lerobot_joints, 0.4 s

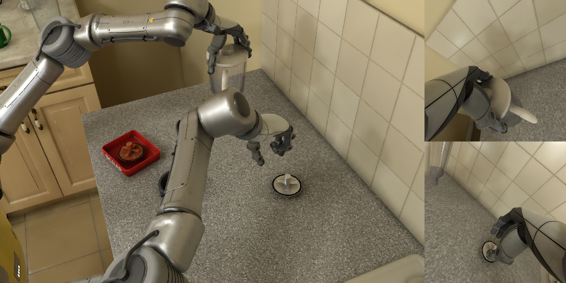R joints 109 58 -82 94 82 -67 55, 750 -140 103, 9 2 -100, 98 16 10, 37, tips 14 24 134, 26 78 136, 6 77 135, -11 43 71. L joints 123 39 -88 63 88 -89 64, 770 118 205, 0 4 -100, -95 -31 -2, 99, tips 10 2 134, 27 -116 133, 8 -110 137, -9 -109 133. Torso joints 449. Base. Camera 380 -735 768, 27 70 -67, 91 -40 -5
{"right_j1.pos": 109.3, "right_j2.pos": 57.6, "right_j3.pos": -82.0, "right_j4.pos": 93.7, "right_j5.pos": 82.2, "right_j6.pos": -67.3, "right_j7.pos": 55.4, "right_grip.pos": 36, "right_thumb_x.pos": 14.2, "right_thumb_y.pos": 24.1, "right_thumb_z.pos": 134.3, "right_index_x.pos": 25.9, "right_index_y.pos": 77.9, "right_index_z.pos": 135.5, "right_middle_x.pos": 6.2, "right_middle_y.pos": 77.0, "right_middle_z.pos": 134.9, "right_ring_x.pos": -10.6, "right_ring_y.pos": 43.5, "right_ring_z.pos": 70.8, "left_j1.pos": 122.6, "left_j2.pos": 39.3, "left_j3.pos": -87.8, "left_j4.pos": 62.8, "left_j5.pos": 88.1, "left_j6.pos": -89.0, "left_j7.pos": 64.2, "left_grip.pos": 95, "left_thumb_x.pos": 10.0, "left_thumb_y.pos": 2.0, "left_thumb_z.pos": 133.6, "left_index_x.pos": 26.9, "left_index_y.pos": -115.7, "left_index_z.pos": 133.0, "left_middle_x.pos": 8.1, "left_middle_y.pos": -110.5, "left_middle_z.pos": 136.6, "left_ring_x.pos": -9.5, "left_ring_y.pos": -109.2, "left_ring_z.pos": 132.5, "t1.pos": 449.1, "forward.pos": 0.0, "left.pos": 0.0, "turn_left.pos": 0.0}

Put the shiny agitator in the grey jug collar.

{"right_j1.pos": 107.5, "right_j2.pos": 56.0, "right_j3.pos": -83.0, "right_j4.pos": 86.4, "right_j5.pos": 80.6, "right_j6.pos": -66.9, "right_j7.pos": 53.5, "right_grip.pos": 36, "right_thumb_x.pos": 14.5, "right_thumb_y.pos": 24.1, "right_thumb_z.pos": 134.3, "right_index_x.pos": 25.7, "right_index_y.pos": 77.2, "right_index_z.pos": 135.7, "right_middle_x.pos": 6.2, "right_middle_y.pos": 76.5, "right_middle_z.pos": 135.2, "right_ring_x.pos": -10.7, "right_ring_y.pos": 43.9, "right_ring_z.pos": 70.4, "left_j1.pos": 122.6, "left_j2.pos": 39.3, "left_j3.pos": -87.8, "left_j4.pos": 62.9, "left_j5.pos": 88.1, "left_j6.pos": -89.1, "left_j7.pos": 64.2, "left_grip.pos": 81, "left_thumb_x.pos": -3.0, "left_thumb_y.pos": -48.0, "left_thumb_z.pos": 129.6, "left_index_x.pos": 21.9, "left_index_y.pos": -92.7, "left_index_z.pos": 138.0, "left_middle_x.pos": 8.7, "left_middle_y.pos": -87.7, "left_middle_z.pos": 136.7, "left_ring_x.pos": -7.5, "left_ring_y.pos": -99.2, "left_ring_z.pos": 134.5, "t1.pos": 449.8, "forward.pos": -0.1, "left.pos": 0.1, "turn_left.pos": 0.0}
